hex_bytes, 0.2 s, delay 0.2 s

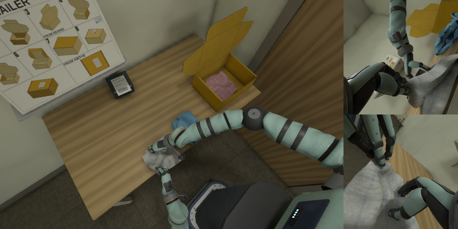R -37 882 209, -1 100 0, -100 -1 -7, 41, tips 12 12 105, 17 66 105, 3 65 105. L -32 832 119, -50 55 68, 6 80 -60, 0, tips 14 -30 106, 22 -39 105, 3 -39 106. Base. Camera 897, 3 91 42, 100 -3 0

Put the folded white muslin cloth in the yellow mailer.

8008008008008008007E480080080080080080080080080080E86081F82F7F87FDFFF800800800800800800800800800800800800
